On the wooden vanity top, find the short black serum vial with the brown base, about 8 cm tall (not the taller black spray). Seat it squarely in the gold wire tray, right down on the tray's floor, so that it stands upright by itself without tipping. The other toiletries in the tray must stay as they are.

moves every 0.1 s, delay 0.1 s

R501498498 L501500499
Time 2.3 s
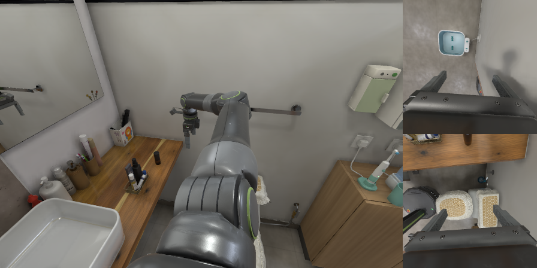C534 R489632430500600500520500598110e528558371 L344632149500600500520500598110e412603140

R500499498
R499500499502501501494
R493503501505505502500
R484506504509508504491
R473511507514513507500 L501499498
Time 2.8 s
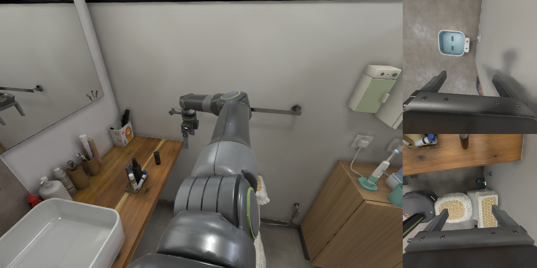C534 R485634432497600507526494596095e528559371 L344632150500600500520500598110e412603140

R463514510519517509490
R457516511518521511500
R454517510514524514490 L501500499
R452518510508526517500
R453519509503526518491
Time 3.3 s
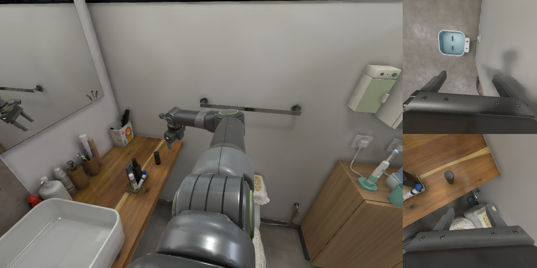C534 R461644438486592537566481573075e523578369 L344632149500600500520500598110e412603141

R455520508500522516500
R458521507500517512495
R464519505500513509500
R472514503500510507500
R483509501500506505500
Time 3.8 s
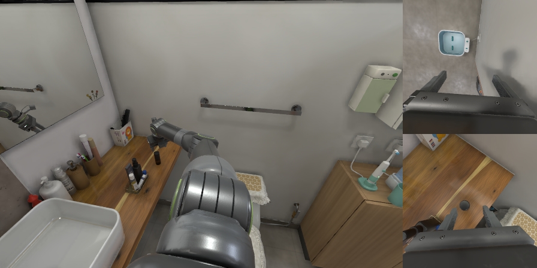C534 R440654443478588543587498549061e501595365 L344632149500600500520500598110e413603140

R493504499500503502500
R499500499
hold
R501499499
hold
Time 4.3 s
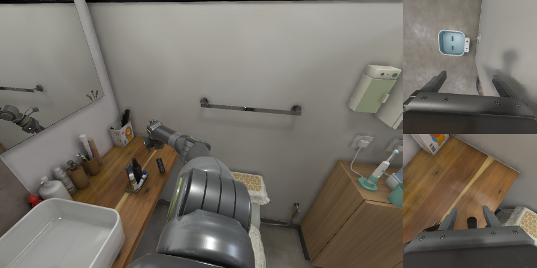C534 R437656443478588543589500546061e497596364 L344632149500600500520500598110e413603140

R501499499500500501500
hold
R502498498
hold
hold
